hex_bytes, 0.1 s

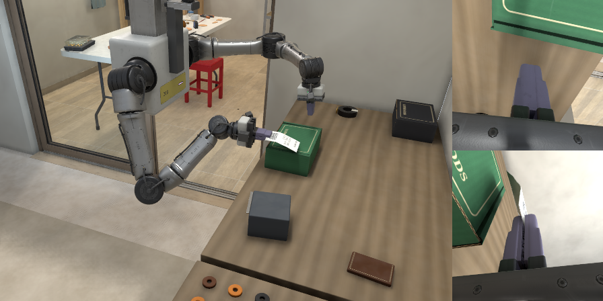R 160 607 1192, 95 0 -31, 0 -100 1, 0. L 349 603 1403, 12 99 -5, -92 13 38, 0. Base. Camera 739, 1 49 87, 100 -3 0

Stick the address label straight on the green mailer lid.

8FA8008377FE7DB800FF6800800800800800800FFD800800800
